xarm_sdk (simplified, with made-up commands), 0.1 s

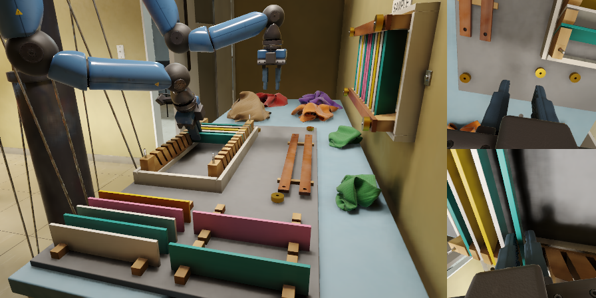R 317 127 67, 0 53 -85, 0 -85 -53, 13. L 527 339 194, 0 0 -100, -100 0 0, 32. Base. Camera 667 -728 328, -28 90 -32, 96 28 -3
right.set_servo_cartesian([317.0, 127.3, 67.1, -147.9, 0.0, 0.1])
right.set_gripper_position(117)
left.set_servo_cartesian([526.9, 338.6, 193.7, 179.9, 0.0, -90.0])
left.set_gripper_position(286)
base.move(0.0, 0.0, 0.0)

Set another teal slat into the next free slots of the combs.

right.set_servo_cartesian([317.3, 127.5, 66.9, -147.9, 0.0, 0.1])
right.set_gripper_position(171)
left.set_servo_cartesian([526.9, 338.4, 193.3, 179.9, 0.0, -90.0])
base.move(0.2, 0.0, 0.0)
